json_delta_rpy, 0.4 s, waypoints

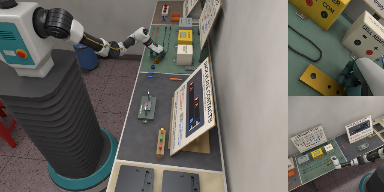R 493 -543 -4, 0 0 -100, 1 -100 0, 18, tips 17 23 106, 17 68 107, 6 44 74, -10 40 66, -21 39 59. Base. Camera -749 -688 877, 69 15 -71, 16 -99 -5

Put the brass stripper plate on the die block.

{"arm": {"position": {"x": 0.3, "y": 0.8, "z": 11.2}, "grip": 0.03, "thumb": {"thumb_x": 0.9, "thumb_y": 11.7, "thumb_z": -3.0}, "index": {"index_x": 1.8, "index_y": -12.1, "index_z": -4.0}, "middle": {"middle_x": 0.0, "middle_y": 0.0, "middle_z": -4.2}, "ring": {"ring_x": 0.0, "ring_y": 0.0, "ring_z": -4.1}, "little": {"little_x": 1.2, "little_y": 0.0, "little_z": -4.2}}, "base": {"forward": -0.3, "left": 0.3, "turn_left": 0.0}}
